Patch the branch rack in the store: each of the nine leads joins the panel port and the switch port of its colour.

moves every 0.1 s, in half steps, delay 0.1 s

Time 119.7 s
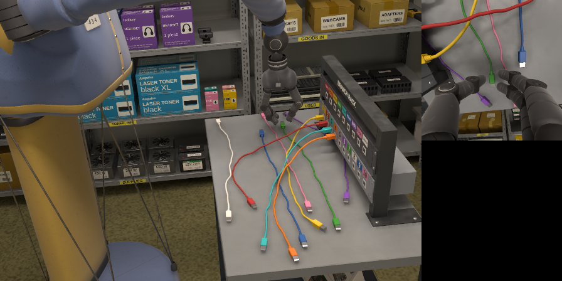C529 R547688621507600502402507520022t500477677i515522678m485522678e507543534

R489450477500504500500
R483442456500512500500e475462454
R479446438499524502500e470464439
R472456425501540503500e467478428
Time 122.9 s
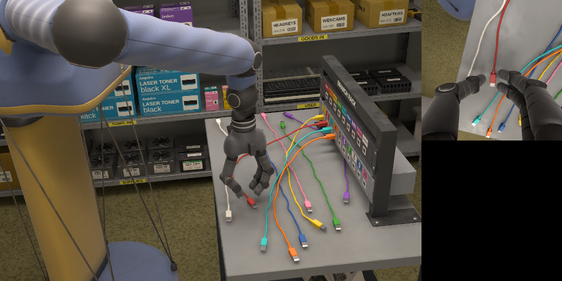C529 R512688521501600497593500537022t500477677i515522678m485522678e446554450

hold
hold
R499494504
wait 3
R499504504
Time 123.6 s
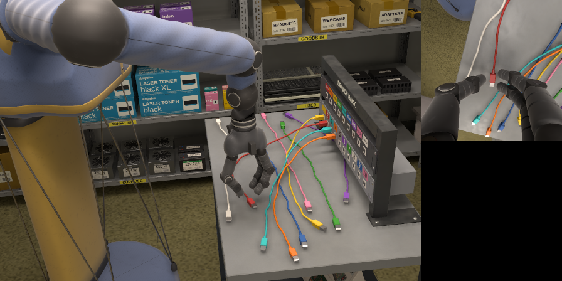C529 R512687521501600497593500537022t500477677i515522678m485522678e446554451

R501512504
R503522505500502500500
R503528505500504500500e509516503
R499526504
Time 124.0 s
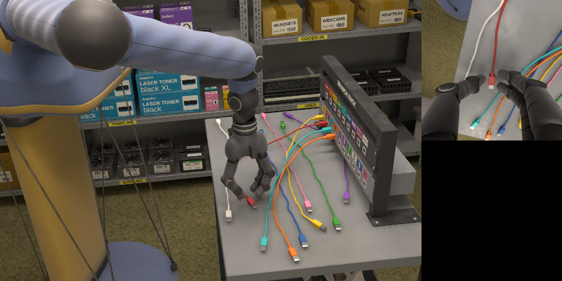C529 R512691521501600497593500536022t500477677i515522678m485522678e448556451

R497518503
R497508501
R497502501
hold
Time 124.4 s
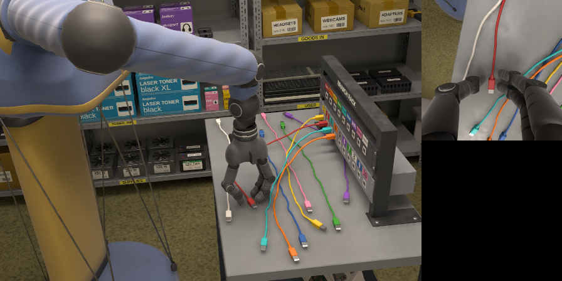C529 R512694521501600497594500535022t500477677i515521678m485522678e449557452

hold
R499504502t500506500i500495500m500496501
hold
Ri500495500m500495500
Rt500506500i500495500m500494500
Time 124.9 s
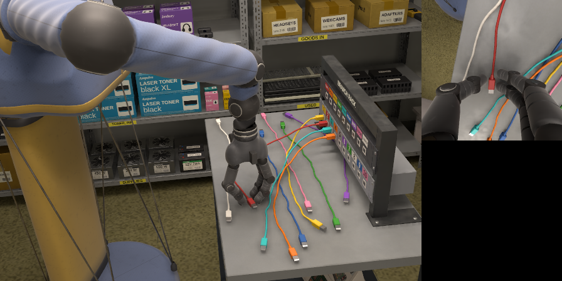C529 R512694521501600498594500535017t500480677i515519678m485519678e449558452

R499506502t500506500i500495500m500494500
Rt500506500i500495500m500494500
Rt500501499i500495500m500500499
Ri500494500m500500499
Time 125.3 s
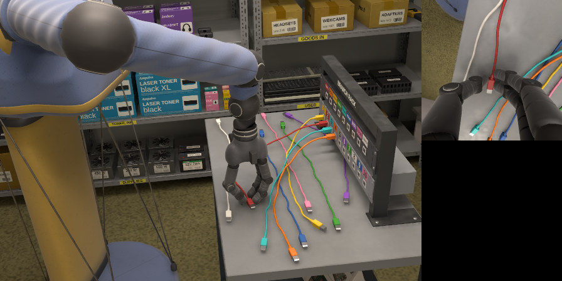C529 R512694521500600497594501535009t500482678i515513678m485515679e449557452

Ri500494500
Ri500494500
Rt500501500i500494500
Ri500494500
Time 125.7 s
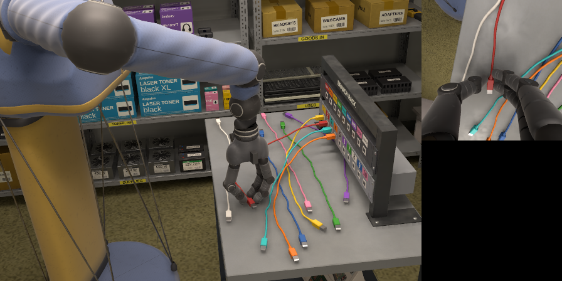C529 R513694522501600498594500535009t500481677i515509679m485515678e449558452

Rt500505498i500496498m500496499
Rt500510496i500493496m500493497
Rt500513495i500491495m500490496
Rm500491497
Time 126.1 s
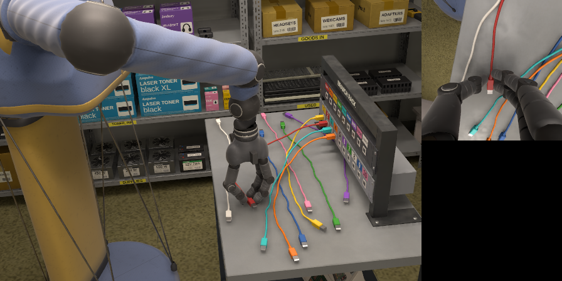C529 R513694521501600498594500535007t500481677i515508678m485514678e449558451

hold
hold
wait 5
R497502501
R497496501
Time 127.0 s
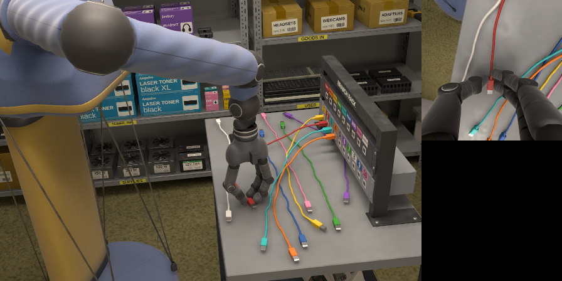C529 R512694521501600498594500535006t500482676i515508678m485514678e449558452

R497484503
R498462506
R501438511e493466502
R502420524498496499500
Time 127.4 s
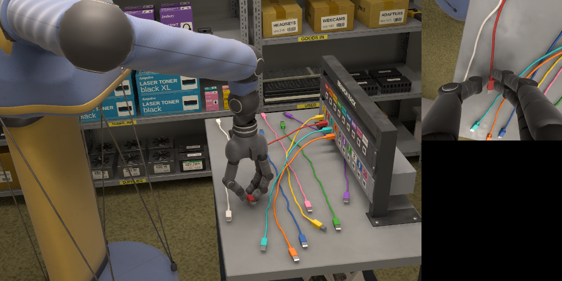C529 R512692521501600497594500535005t500483676i515508678m485514678e448556451

R506410538500490500500
R510408552501480498500
R514416564501472496500e518452523
R517426575503468497500e529454533
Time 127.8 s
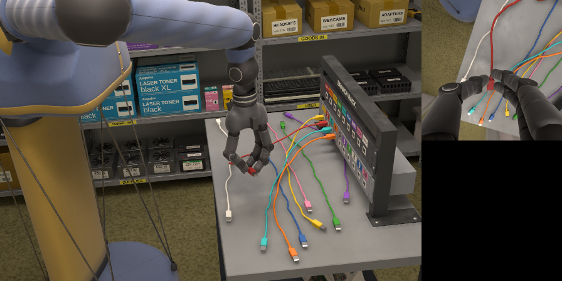C529 R514672530503600498590498544005t500483676i515507678m485515679e449546453

R520434585503466497500e536460537
R524444591503464497500e543472542
R530450592503464497500e546474545
R536458592505466497500e547478548
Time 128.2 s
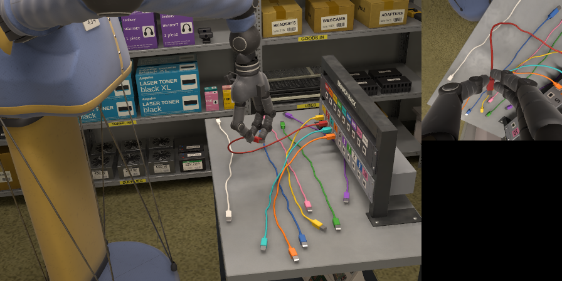C529 R519659547506600501576495565004t500484676i515506677m485515679e456537462

R543462591505466497500e549480550
R549470592505466497500e552488553
R552476591505466497500e553492556
R554480590505466497500e552496558
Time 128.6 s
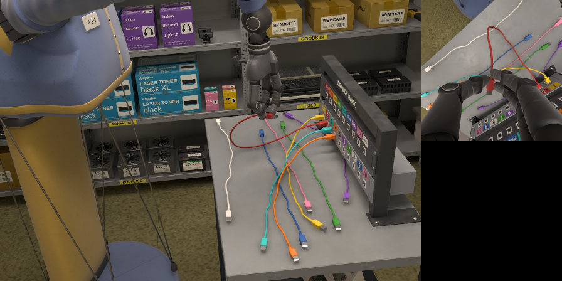C529 R529653566507600505557492582004t500484676i515505677m485515679e468531473

R559482589505464497500e552498560
R561488588505464497500e551502561
R562490584505466497500e549504561
R567492584505466497500e549506563
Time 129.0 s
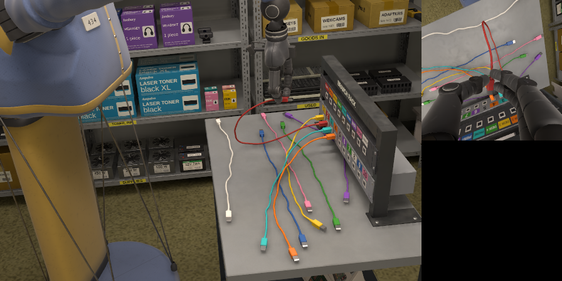C529 R541650582506599510537489592003t500484676i515505677m485515679e480530487

R569496578507466498500e547508567
R571508560507466498500
R568520538505466497500
R555530519505468497500
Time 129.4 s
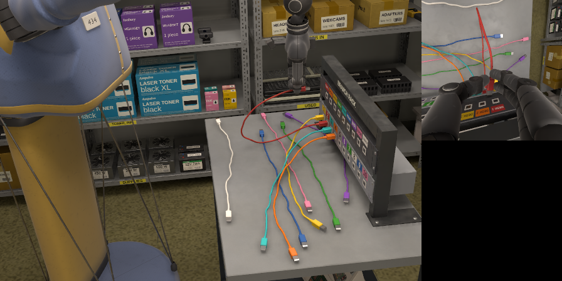C529 R557651598502599515510485598003t500484676i515505677m485515679e490531501

R537534508505474497500
R523528501503482499500
R512520502503488499500
R505510504
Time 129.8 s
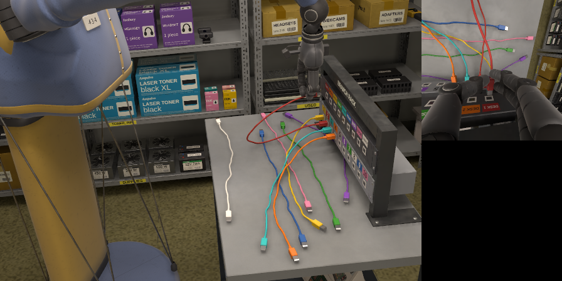C529 R565657599500598518494482598003t500484676i515504677m485515679e494535507

R501506503
hold
hold
hold
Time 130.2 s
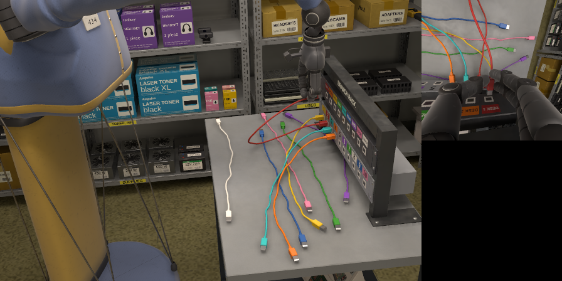C529 R566659599500598519492481598003t500484676i515504677m485515679e495537507

R504498499509498503500
R509500497519496506500
R511502493523496506500e488536460
R510500495523496506500
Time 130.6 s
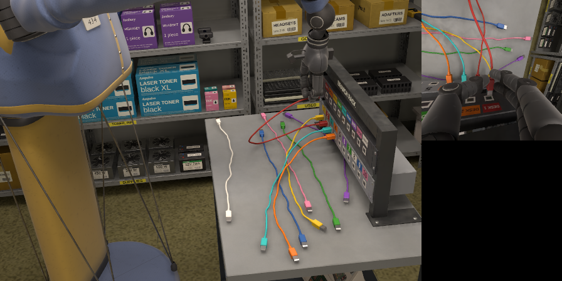C529 R567659599497596527491473596003t500484676i515504677m485515679e494540504

R508498501515498505500
R507498504
R506498506
R507496504
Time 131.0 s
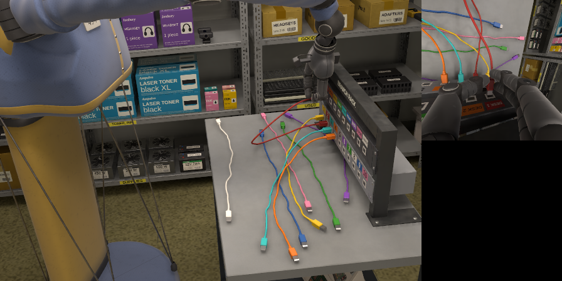C529 R569659599494593535490464593003t500484676i515504677m485515679e493544500

R506496502496500499500
R506498502
R505498504496500499500
R505498504496502499500
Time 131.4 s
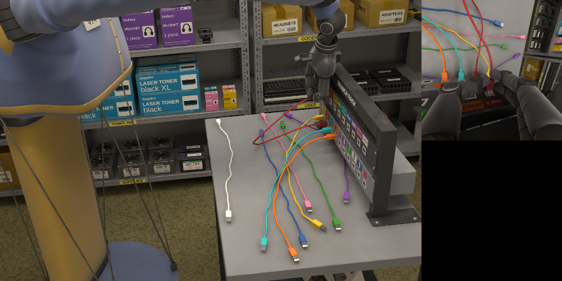C529 R570659599494594534490466593003t500484676i515504676m485515679e494543501

hold
R503498503498500499500
hold
hold
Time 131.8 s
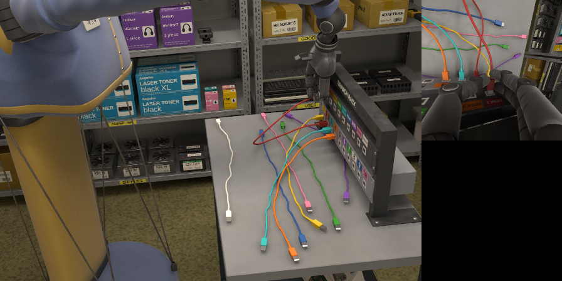C529 R570659599494595532490467594003t500484676i515504677m485515679e494543503

R506498502t500511495i500493497m500488495
R509496503t500513494i500491496m500486494
R513496504499502496500t500514494
R516498503500502494500
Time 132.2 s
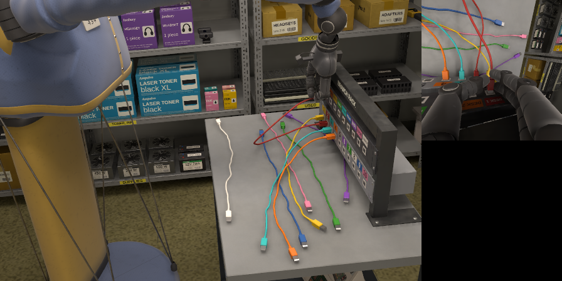C529 R571659599494595532490467594003t500484676i515504676m485515679e495543503

R518498502501500490500
R524498504499500489500
R526498505500502487500
R526500505499502489500
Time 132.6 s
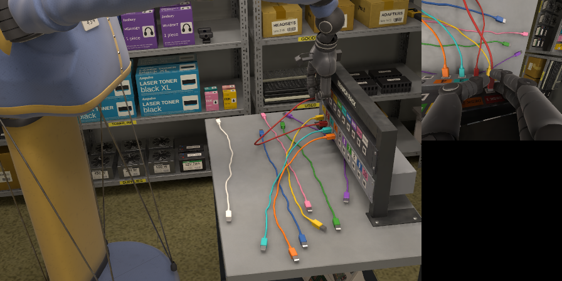C529 R572659599498595532488468594003t500484676i515505677m485514678e494543503

R522502503501502492500
hold
hold
hold
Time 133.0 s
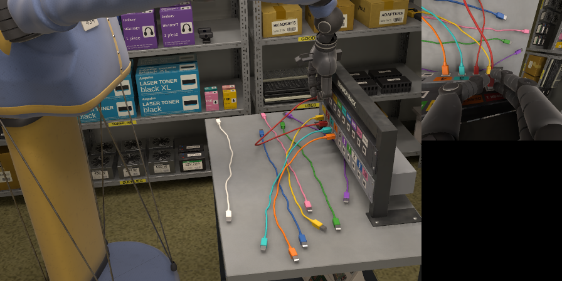C529 R573659599500595533488468594003t500485676i515505677m485514678e494544502

R511502504
R503502503
R497502503
R491502501
hold
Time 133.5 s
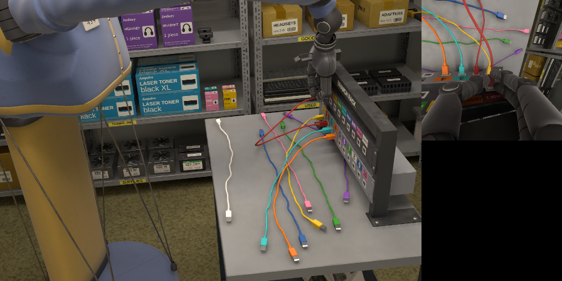C529 R573659599501594533488468594003t500484676i515505677m485514678e493543500

R493502502
Re500498500
hold
hold
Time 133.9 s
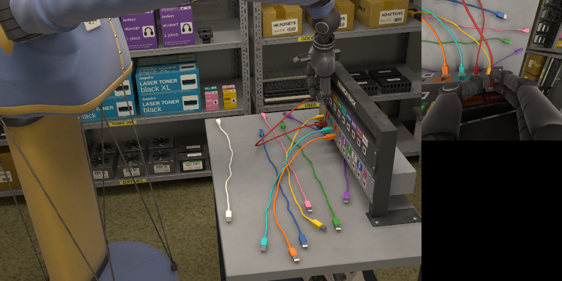C529 R572659599502594533488468594002t500485676i515505677m485514678e492543499

R497496501500500500500
hold
hold
hold
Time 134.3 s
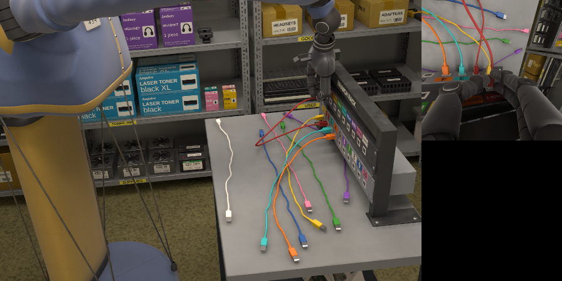C529 R572658599502594533488467594002t500485676i515505677m485514678e492542499

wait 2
R497498503500500500500
hold
Rm500489495
R497498501t500506498i500495498m500495498
Rt500499500i500501500m500501500
Rt500498500i500502500m500502500
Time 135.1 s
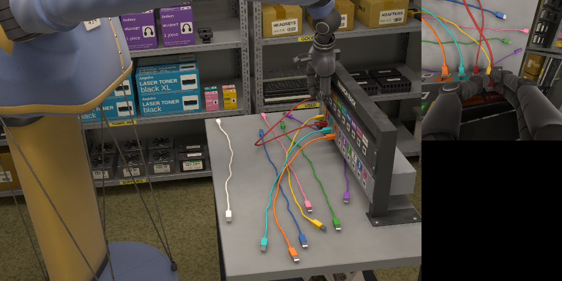C529 R572658599502594534488467594003t500484676i515505677m485514678e492543499

Rt500497500i500503500m500503500
R499498504t500497500i500504500m500503500
Rt500498500
Rt500501500i500503501
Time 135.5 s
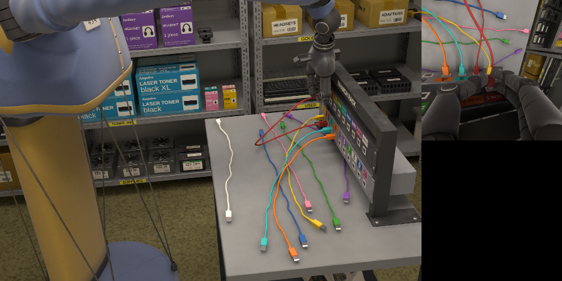C529 R572658599502594533488467594010t500481676i515509677m485517678e492542499

Ri500504501
R494502504490502499500t500501500i500505501
R491506508474506495500i500504500
R489508513464508494500i500503500
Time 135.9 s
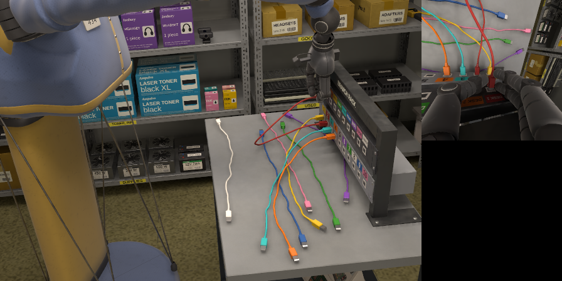C529 R572659599503596529489471595011t500482676i515513678m485518678e493542500

R489506513461508495500i500502500
R493504508471506499500i500502500
R496498505485504499500
R498498499
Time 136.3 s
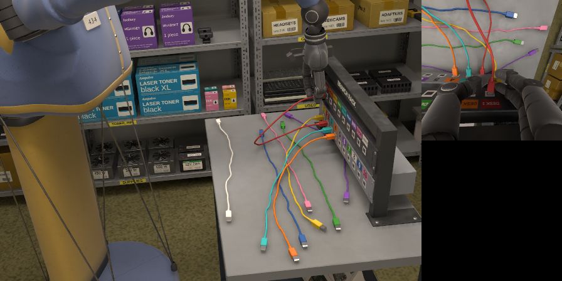C529 R570661600506600507493493600013t500481676i515516678m485518678e498535515

hold
Ri500501500
hold
Rt500504501i500496501m500494500
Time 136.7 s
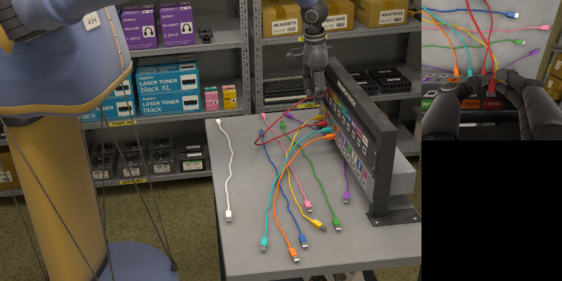C529 R570661599506600507494493600013t500481676i515517678m485518678e499534516

hold
Rt500499500i500495500m500494499
Ri500494499m500499499
Ri500494499
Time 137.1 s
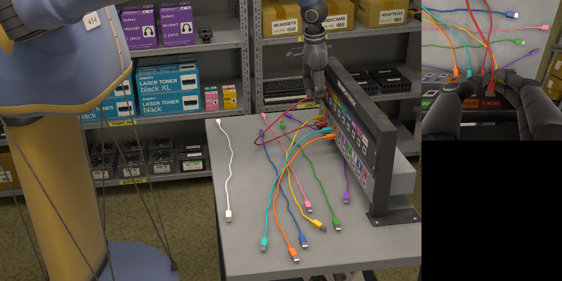C529 R570661600506600507493494600010t500482677i515513678m485516679e499534517

Ri500494500
Ri500495500
Ri500494500
Rt500504499i500496498m500497499
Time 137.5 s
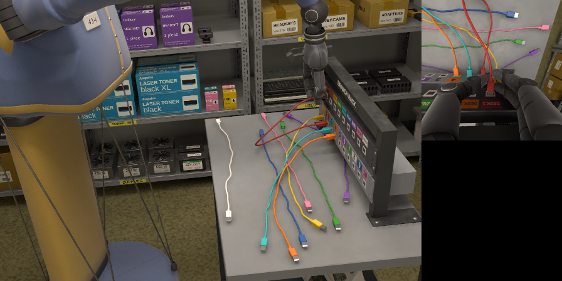C529 R570661600506600507494494600010t500480677i515509679m485516678e499534517

Rt500513495i500490495m500490496
Rt500521491i500484492m500484494
Rt500524489i500481491m500483493
R499496502i500482491m500483493
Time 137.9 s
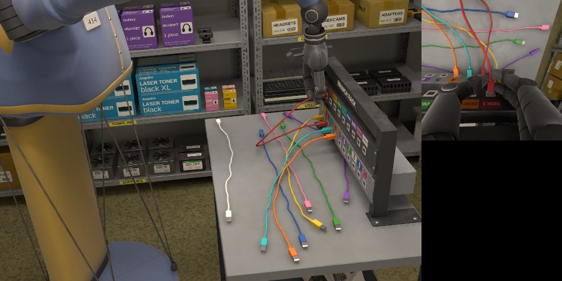C529 R570661600506600507494494600006t500482676i515507678m485514678e499534516

R503494503
R507494504
R511494504
R513496504
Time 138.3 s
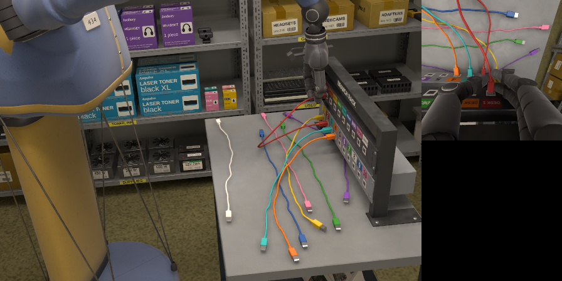C529 R571660600506600507494494600006t500482676i515507678m485514678e499534517

R516496503
R518496504
R520496504e504498512
R520496504
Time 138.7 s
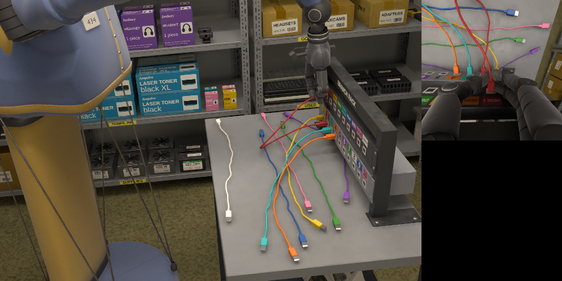C529 R572660600505600507493494600006t500482676i515507678m485514678e499535518

R522496503
R522496503
hold
R518496502
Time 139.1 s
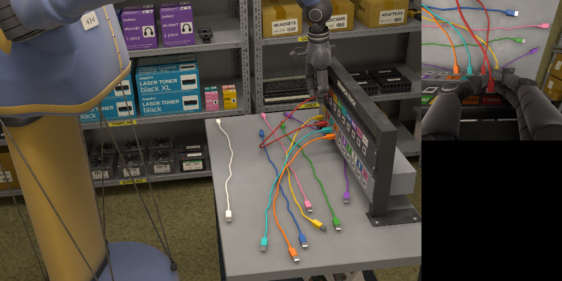C529 R572660600505600507493494600006t500482676i515507678m485514678e500534520

R510496501
R499496502
R491496501
R487496500
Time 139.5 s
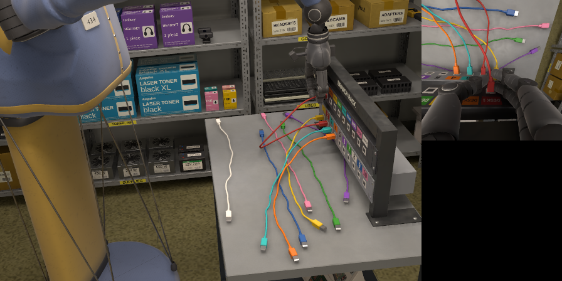C529 R572660600506600507494494600005t500482676i515507678m485514678e500534519

hold
R491496503
hold
hold
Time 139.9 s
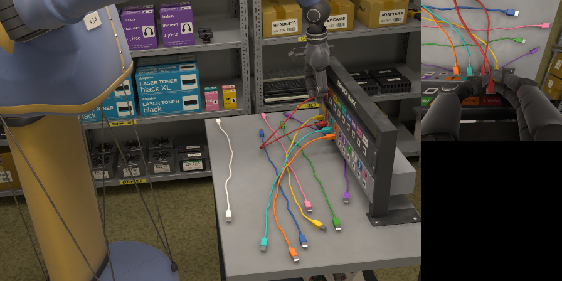C529 R572660600506600507494494600005t500483676i515507678m485514678e499533517

R499496504
R503496503
R503496503
hold
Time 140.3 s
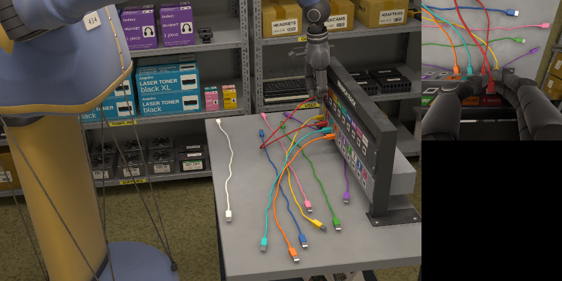C529 R572660600506600507494494600005t500483676i515507678m485514678e499534517

R499496502
R495496503
hold
hold
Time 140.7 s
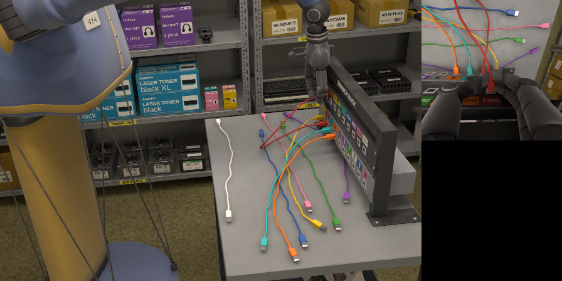C529 R572660600506600507494494600005t500483676i515507678m485514678e499534517

Rt500521490
Rt500515493i500490495m500489495
Rt500504498i500504499m500499499
Rt500496500i500513500m500507500
Rt500494500i500514500m500507500
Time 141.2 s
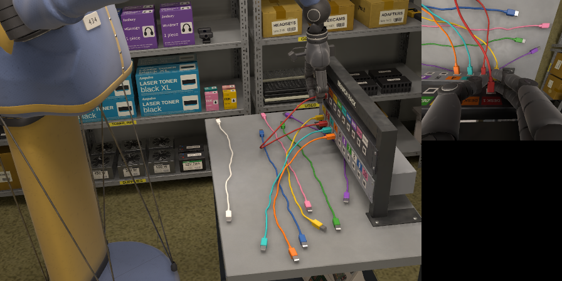C529 R572660600506600507494494600007t500482676i515509678m485515678e499534517

R497498503t500494501i500512501m500507500
Rt500497500i500505500m500503500
Ri500501500
Rt500501500i500499500
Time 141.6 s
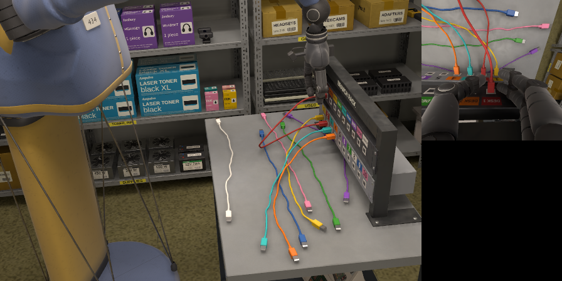C529 R572660600506600507494494600024t500476677i515523678m485522678e499534517

hold
R497496503
R495488503
R493476502
R485460501
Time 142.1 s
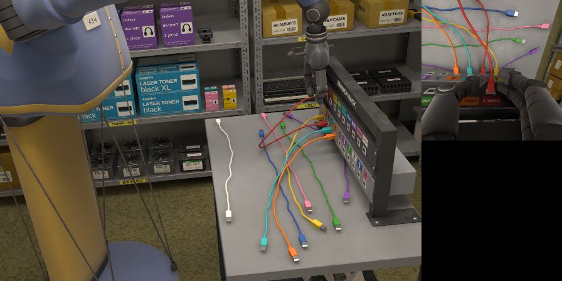C529 R571660600506600507494494600022t500477676i515522678m485522678e499533517

R474446495e482468485
R462448470500504500500e470466463
R451460444500508500500e462476439
R455476415499516502500e455488421
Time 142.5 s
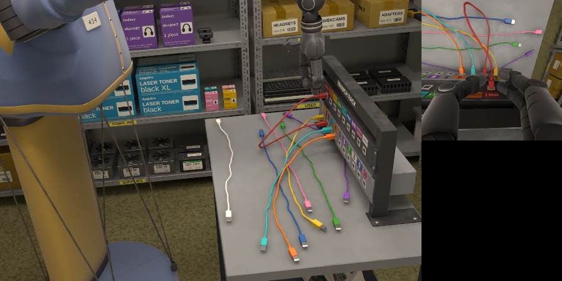C529 R567651597507600507495494600022t500477676i515522678m485522678e494527513

R462486401499524502500e455498421
R468492394497528501500e453504421
R470492395497530501500e450506422
R470494395497530503500e449506426
